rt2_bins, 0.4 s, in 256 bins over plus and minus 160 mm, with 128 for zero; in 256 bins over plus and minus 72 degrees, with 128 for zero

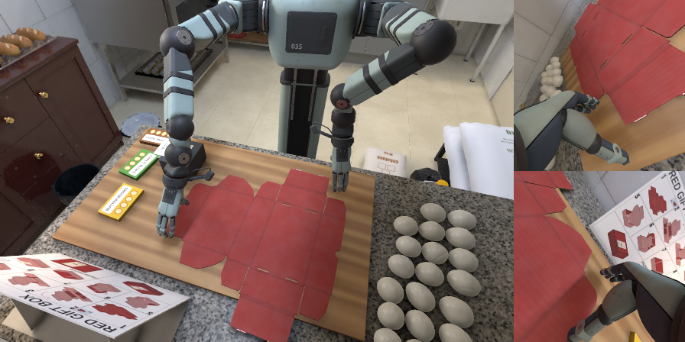R 643 -317 805, -7 -7 -99, 99 -14 -6, 81, tips 13 -17 100, 17 92 103, 3 95 102, -11 96 99. L 403 132 802, -22 8 -97, -97 -9 21, 81, tips 13 11 103, 18 -90 104, 3 -90 105, -11 -90 102. Base. Camera 1047 1 1514, -65 -13 -75, -17 99 -2

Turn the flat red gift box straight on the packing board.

0 127 129 124 128 128 128 0 128 128 128 128 128 128 128 128 128 128 128 128 129 127 126 128 128 128 0 128 128 128 128 128 128 128 128 128 128 128 128 128 128 128
